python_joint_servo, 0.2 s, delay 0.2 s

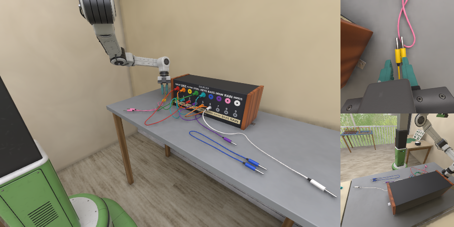R joints 121 -56 -91 68 -70 -89 130, 781 102 904, -21 -18 -96, -63 78 0, 22. Torso joints 599. Base. Camera -37 -673 1289, 67 59 -45, 65 -76 -3
arm.servo_j([2.119, -0.971, -1.585, 1.189, -1.224, -1.546, 2.268])
arm.gripper.move(0.022)
torso.move(0.599)
base.move(0.000, 0.000, 0.000)

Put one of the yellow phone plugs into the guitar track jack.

arm.servo_j([2.374, -0.988, -1.665, 0.707, -1.338, -1.566, 2.620])
